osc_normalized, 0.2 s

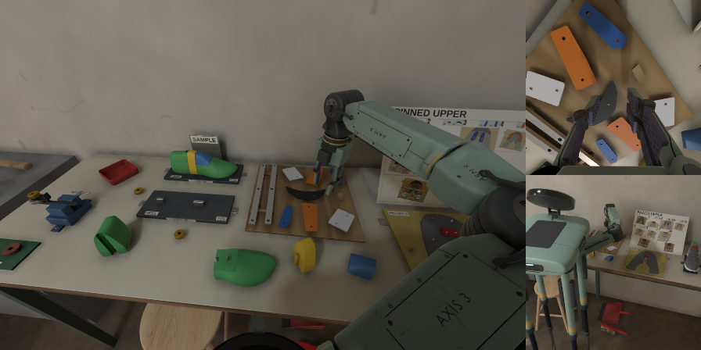R 714 -218 65, 0 0 -100, -77 -64 0, 44. Base. Camera 242 -4 489, 77 -3 -63, -4 -100 0

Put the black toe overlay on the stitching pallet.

[0.015, 0.030, -0.056, -0.009, 0.008, -0.061, 0.27, 0.000, 0.000, 0.000]
